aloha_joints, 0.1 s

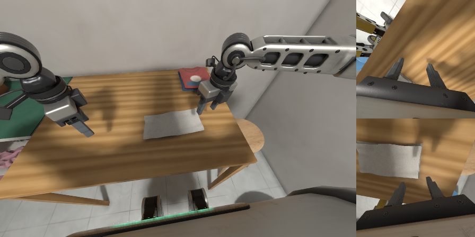R joints 93 51 -96 118 -91 78 47, 400 -159 118, 7 12 -99, 34 -94 -9, 54. L joints 82 63 -78 122 90 -97 -2, 365 244 141, -1 1 -100, 87 49 0, 60. Torso joints 340. Base. Head -8 52. Camera 114 -11 446, 61 -9 -79, -14 -99 0
[1.435, 1.099, -1.356, 2.136, 1.572, -1.691, -0.033, 0.54, 1.631, 0.882, -1.675, 2.053, -1.586, 1.365, 0.829, 0.49, 0.340, 0.000, 0.000, 0.000, -0.140, 0.907]

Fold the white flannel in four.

[1.435, 1.096, -1.357, 2.132, 1.572, -1.692, -0.034, 0.54, 1.593, 0.852, -1.689, 1.994, -1.603, 1.342, 0.876, 0.46, 0.340, 0.000, 0.000, 0.000, -0.139, 0.907]
